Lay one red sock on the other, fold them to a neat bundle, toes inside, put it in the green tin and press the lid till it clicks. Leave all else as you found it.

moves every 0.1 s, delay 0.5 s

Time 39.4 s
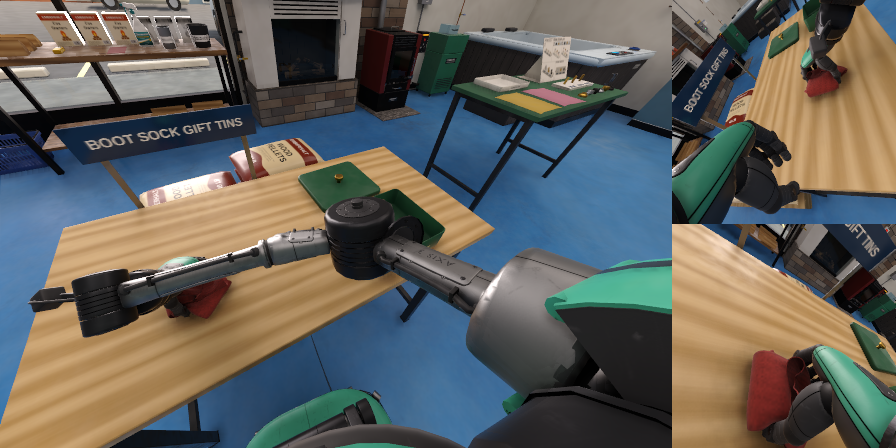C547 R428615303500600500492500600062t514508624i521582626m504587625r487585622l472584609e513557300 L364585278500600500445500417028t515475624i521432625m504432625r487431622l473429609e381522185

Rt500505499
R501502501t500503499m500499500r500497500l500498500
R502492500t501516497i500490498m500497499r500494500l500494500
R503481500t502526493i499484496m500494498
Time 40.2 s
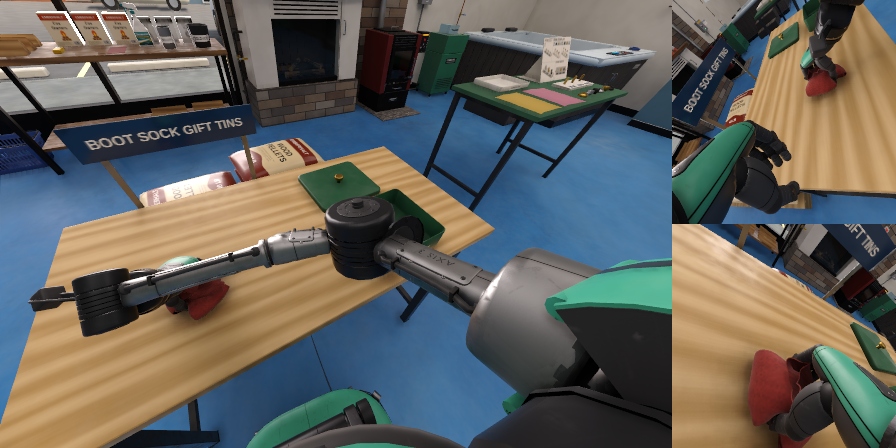C547 R429615303500600500492500600037t515520624i521572626m504571625r487570622l472572609e513557301 L364585278500600500445500417028t515475624i521432625m504432625r487431622l473429609e381522184

R527463511t501499501i500496500m500498501r500495500e523479519
R529465512t500499501i500497500l501498500e525472520
R533470514500498500500t500499501m500500501l501498500e532466521
R539478516500497500500m500499500r500497499l500498500e541472520
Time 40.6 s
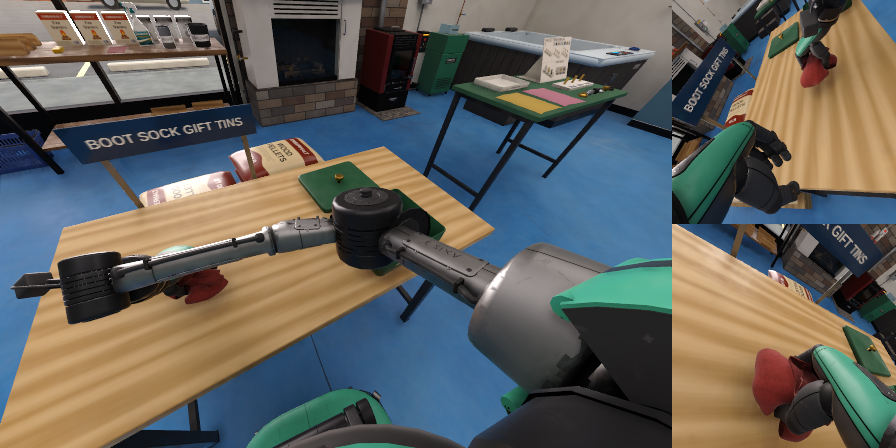C547 R432603304500600500492500600013t515536621i521564625m504565624r487565622l472566609e518553305 L364585278500600500445500417028t515475624i521432625m504432625r487431622l473429609e381522184

R546487519500495499500t500501500l500498500e551484516
R550494521499493499500t500501500i500498500e559493512
R553498522499492499500t500501500l500499500e565496507
R554500522500492500500t500501500r500498500l500499500e568496501
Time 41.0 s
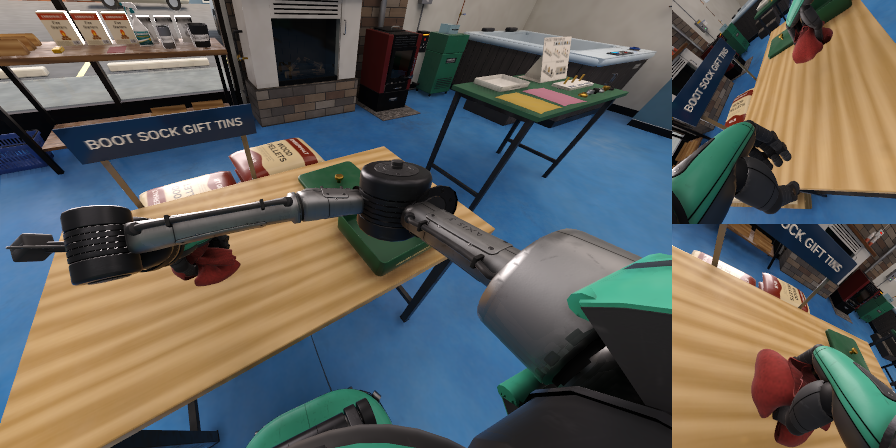C547 R443589309500600500492500600017t515531624i521563625m504563625r487560622l472562609e528542313 L364585278500600500445500417028t515475624i521432625m504432625r487431622l473429609e381522184

R554499522500492500500
R554500522500492499500t500501500
R554500522500492499500
R554500522500492499500
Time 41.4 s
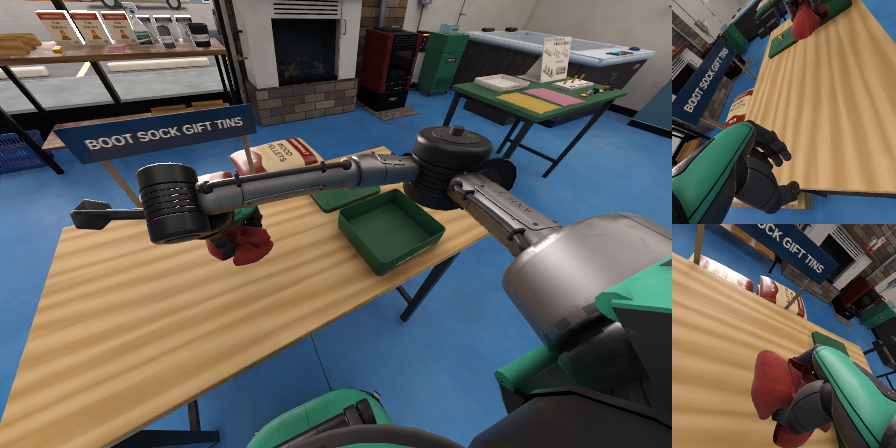C547 R461584317500600500484500599019t515529624i521562625m504562625r487558622l473559609e551538318 L364585278500600500445500417028t515475624i521432625m504432625r487431622l473429609e381522184

R554499523499492500500
R554499523499492500500
R554500522500492500500l500499500
R553500522500492500500
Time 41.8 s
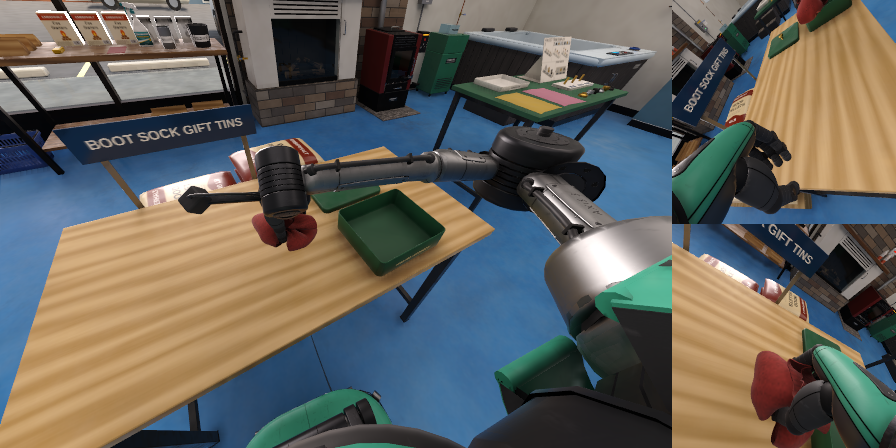C547 R483584326500600500472500596019t515528625i521562626m504562625r487557622l472559609e578537314 L364586278500600500445500417028t515475624i521432625m504432625r487431622l473429609e381522184

R553499522500492500500
R553499523500492500500
R553501522500493500500
R551504522500494500500
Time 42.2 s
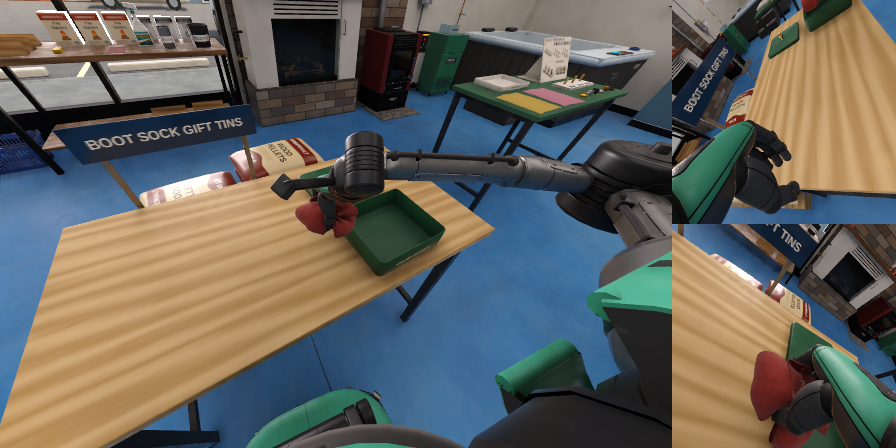C547 R504584335500600500462500592019t515528625i521562625m504562625r487557622l472559609e602535300 L364586278500600500445500417028t515475624i521432625m504432625r487431622l473429609e381522184

R547509520500496500500
R541512517
R526509510
R510504504
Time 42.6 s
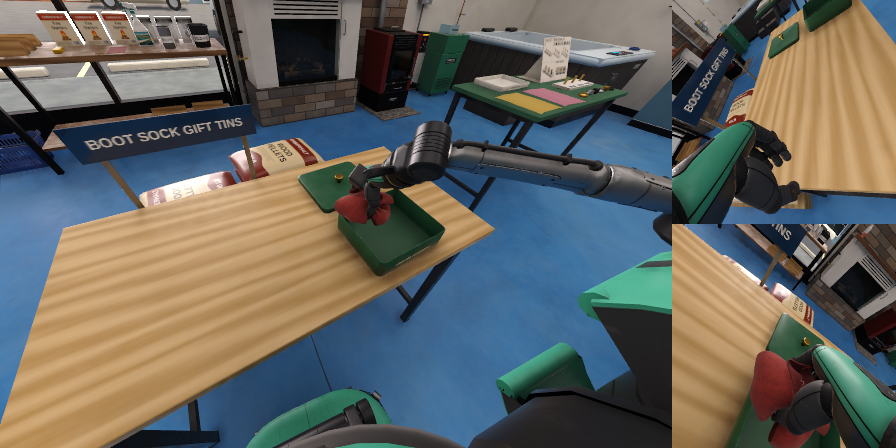C547 R526584344500600500452500587019t515528625i521562625m504562625r487557622l472558609e616531284 L364586278500600500445500417028t515475624i521432625m504432625r487431622l473429609e381522184

R501500501501500500500
R499500500
hold
hold
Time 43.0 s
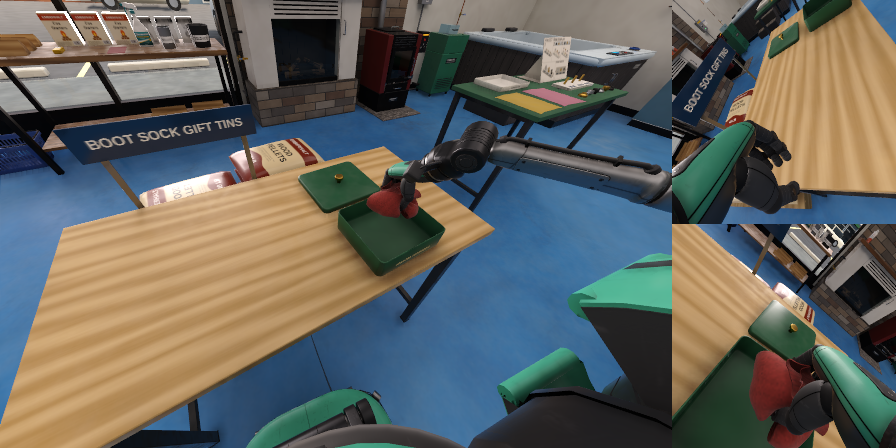C547 R544588352500600500448501585019t515528625i521562625m504562625r487557622l472558609e621529276 L364586278500600500445500417028t515475624i521432625m504432625r487431622l473429609e381522184

hold
R496514500500499500500
R492529500
R493538500499499500500
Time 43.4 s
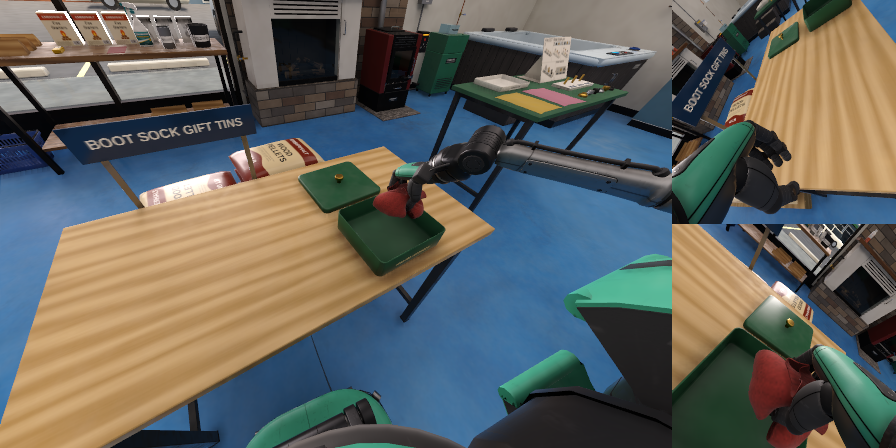C547 R545589353500600500448500585019t516528625i521562625m504562625r487557622l472558609e621529276 L364586278500600500445500417028t515475624i521432625m504432625r487431622l473429609e381522184

R496536501
R499534501
R499532500
R500528500
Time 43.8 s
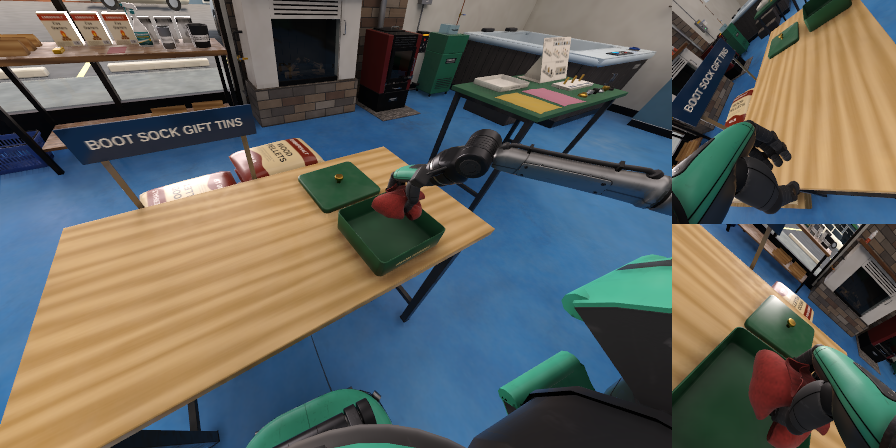C547 R543594353500600500447500585019t516528625i521562625m504562625r487557622l472558609e620530277 L364586278500600500445500417028t515475624i521432625m504432625r487431622l473429609e381522185

R500522500
R501513500
hold
hold
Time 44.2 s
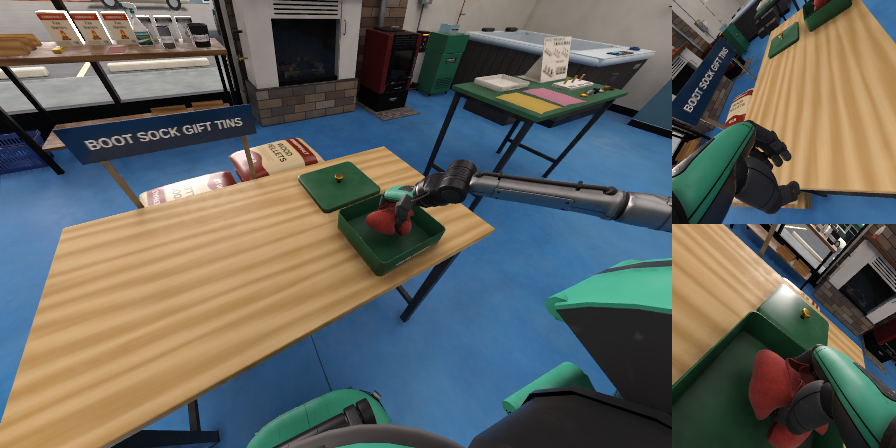C547 R542608353500600499446501584019t516528625i521562625m504562625r487557622l472558609e618533281 L364586278500600500445500417028t515475624i521432625m504432625r487431622l473429609e381522184

hold
R500499500t500499500i500501500m500501501r500502500l500503501
Rt499492500i500510501m500510501r500511501l498513502
R500498500t500484500i500519500m500518500r500522501l499522501
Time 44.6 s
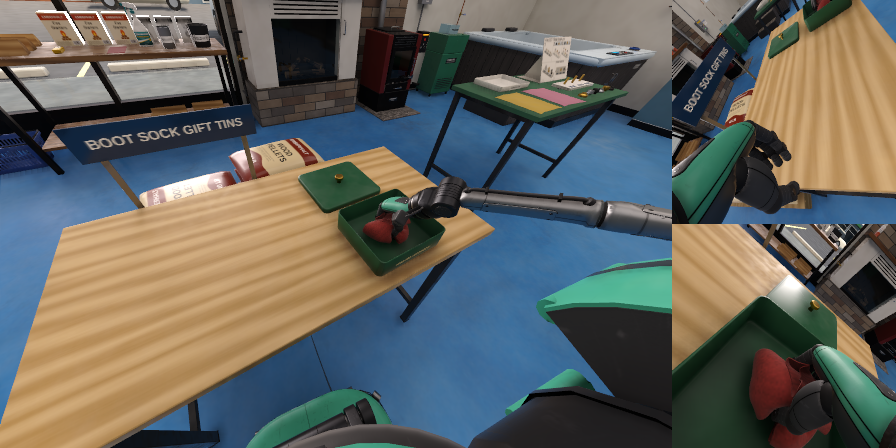C547 R542614353500600500446500584019t515528625i521562625m504562625r487557622l472558609e617534282 L364586278500600500445500417028t515475624i521432625m504432625r487431622l473429609e381522184

R500498500t500483500i500520500m500515500r500525500l500521500
R500497500m500513499l501514499
R500497500r500509499l501509498
Rm500505500
R500495500l501503499
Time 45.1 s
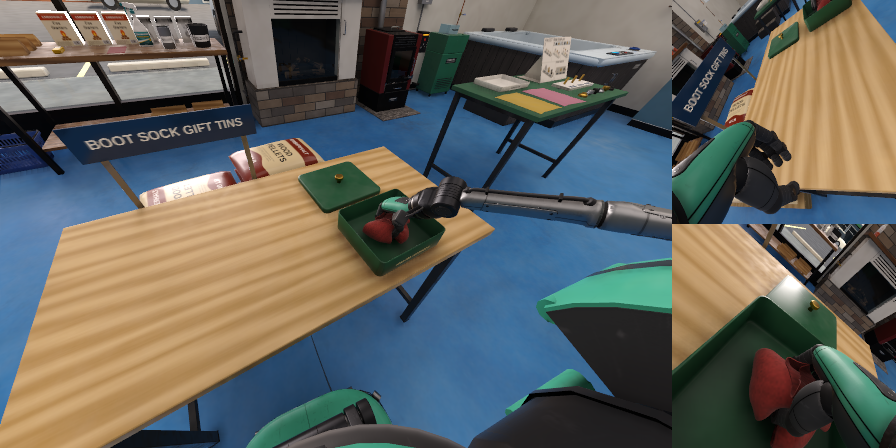C547 R542614352500600500446500584037t515520625i521572626m504572626r487568623l471571611e617534282 L364586278500600500445500417028t515475624i521432625m504432625r487431622l473429609e381522184

R500483499
R500469499
R499462500
R498462502
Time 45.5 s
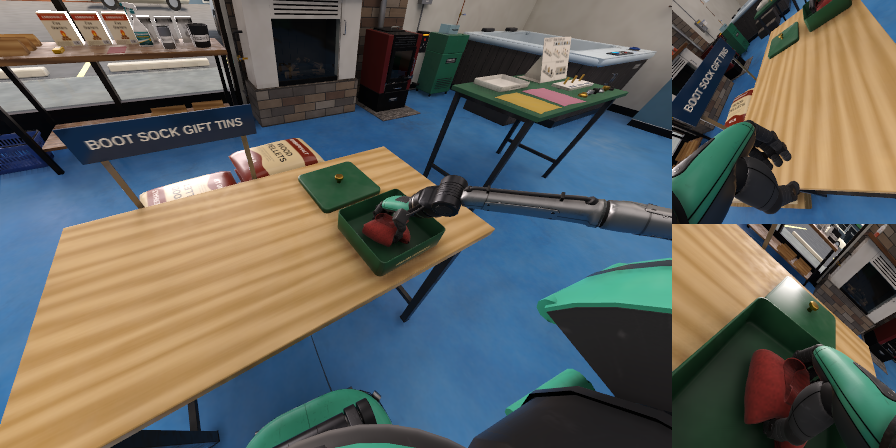C547 R542613353500600500446500584061t515509625i521585626m504585625r487586622l472587609e617534282 L364586278500600500445500417028t515475624i521432625m504432625r487431622l473429609e381522184

R494468509
R488475518
R480486531 L500500500
R475494541e474508538
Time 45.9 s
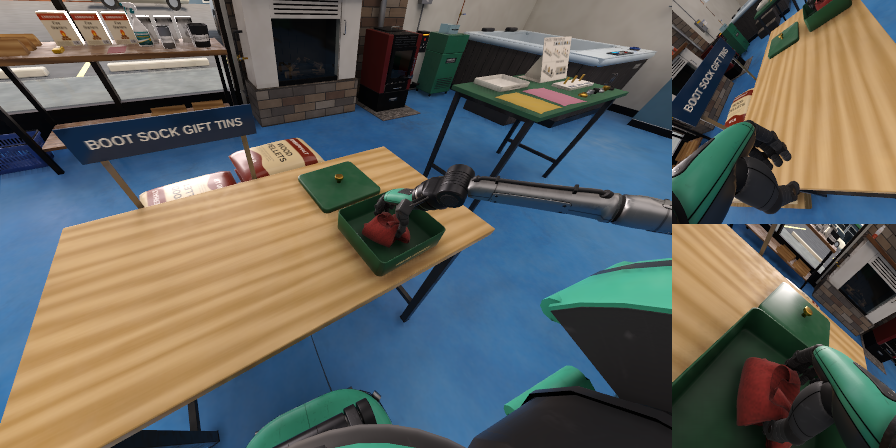C547 R542603353500600500447500585062t515508625i521585626m504586625r487586622l473588609e619532280 L364586278500600500445500417028t515475624i521432625m504432625r487431622l473429609e381522184

R471499547500499500500e468505542
R470500549e464504541
R469501548e461509537
R470501548e458508534
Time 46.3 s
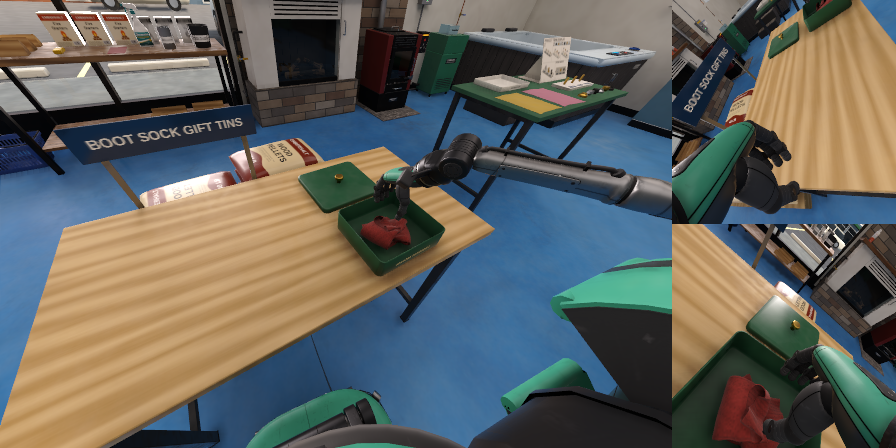C547 R538593360500600500447500585062t515508625i521585626m504586625r487586622l473588609e616533285 L364586278500600500445500417028t515475624i521432625m504432625r487431622l473429609e381522185

R471502546e456505531
R473505544502500500500
R476510540
R479515535
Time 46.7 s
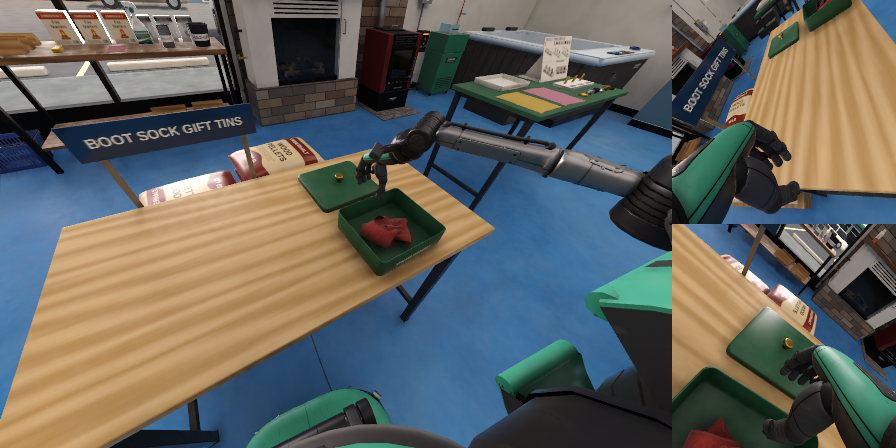C547 R526593378500600499446501584062t515508625i521585626m504586625r487586622l473588609e601535301 L364585278500600500445500417028t515475624i521432625m504432625r487431622l473429609e381522184

R482519530
R484519526
R491513516
R497506507
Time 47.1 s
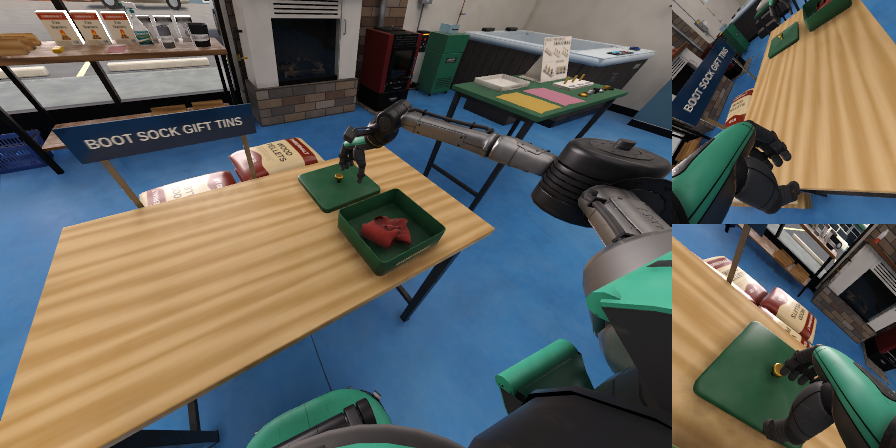C547 R515595396500600499445501584062t515508625i521585626m504586625r487586622l473588609e584538312 L364585278500600500445500417028t515475624i521432625m504432625r487431622l473429609e381522184

hold
R501500500
hold
R500504501t500504500i500497500m500495500r500495500l500495500
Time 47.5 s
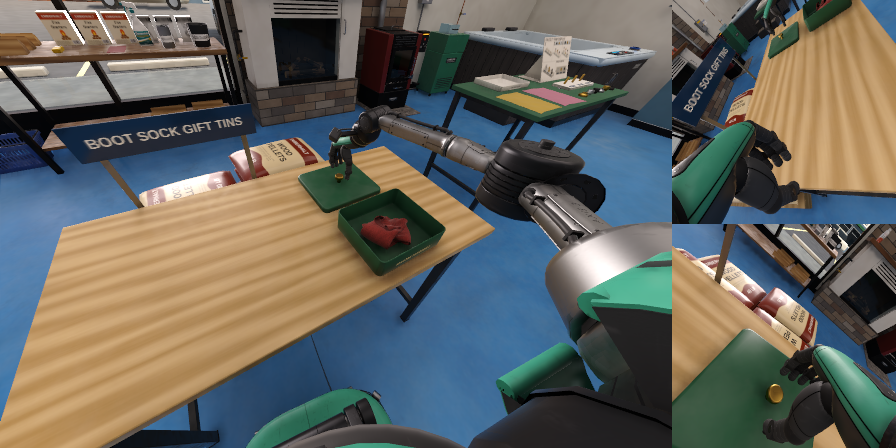C547 R508601405500600499445501584062t515508625i521585626m504586625r487586622l473588609e569541316 L364585278500600500445500417028t515475624i521432625m504432625r487431622l473429609e381522184

R501510503500501501500
R501515503500502501500t500504500i500496500m500495500r500495500l500495500
R500515502t500504500i500496500m500495500r500495500l500495500
R500514501i500496500m500495500r500495500l500495500
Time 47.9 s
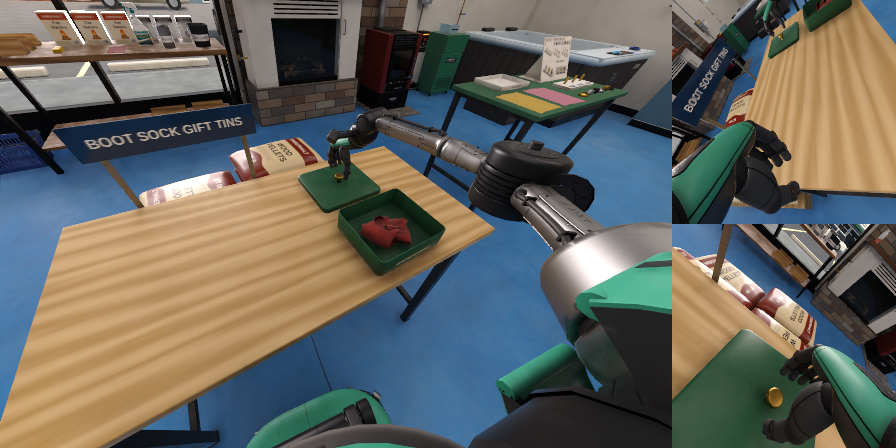C547 R508602406500600500446500584062t515508625i521585626m504586625r487586622l473588609e568542316 L364585278500600500445500417028t515475624i521432625m504432625r487431622l473429609e381522184

R500515500t500504500i500495500m500495500r500495500l500495500
R500512500t500504500i500494500m500495500r500495500l500495500
R500506500t500504500i500494500m500495500r500494500l500495500
Rt500505500i500493500m500495500r500494500l500495500
